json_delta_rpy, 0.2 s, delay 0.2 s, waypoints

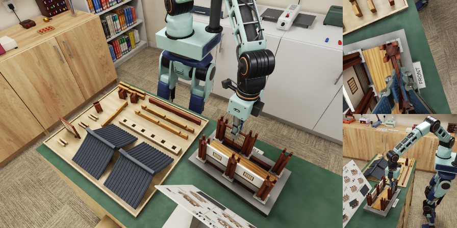R 397 474 107, 0 -2 -100, -99 12 0, 5. Base. Camera 879 580 691, -54 -43 -72, -57 82 -6

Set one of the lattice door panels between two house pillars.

{"arm": {"position": {"x": 0.1, "y": 0.0, "z": -3.2}, "rotation": {"roll": 0.5, "pitch": -0.5, "yaw": 0.5}, "grip": 0.01}, "base": {"forward": 0.0, "left": -0.6, "turn_left": 0.0}}
